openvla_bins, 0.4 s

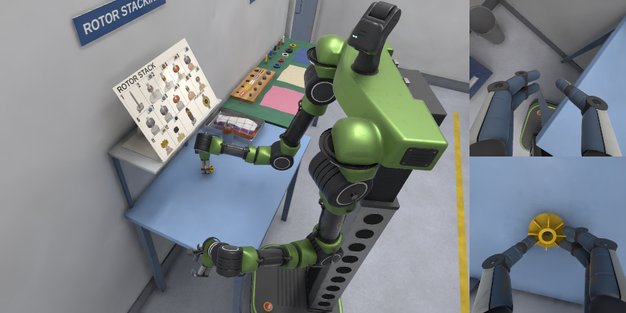R -145 54 1556, -2 72 69, 7 69 -72, 38, tips 0 -27 145, 12 30 146, -12 26 146. L -134 383 1100, -49 59 64, -13 -78 62, 24, tips 0 21 146, 12 -20 147, -12 -20 146. Base. Camera 1153, 2 -71 -70

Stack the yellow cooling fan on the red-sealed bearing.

128 123 124 128 128 128 47 128 128 128 128 128 128 128 128 128 128 128 128 128 128 128 49 128 128 128 128 128 128 128 128 128 128 128 128
